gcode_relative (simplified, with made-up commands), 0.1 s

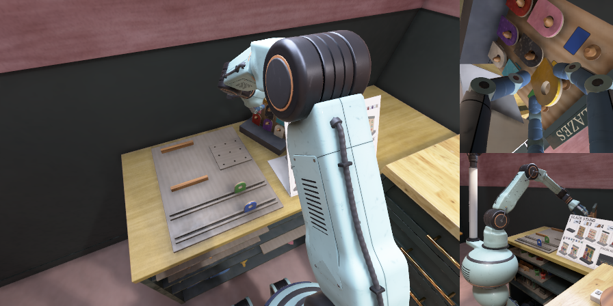R 619 -206 234, 30 -68 -67, 28 -61 74, 38, tips 0 -17 147, 29 15 149, -28 14 149. Base. Camera 45 180 697, 61 -25 -75, -38 -92 0

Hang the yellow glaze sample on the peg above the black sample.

G91 G1 X1.7 Y-3.4 Z0.3 A-0.8 B-0.2 C0.2 S23.4
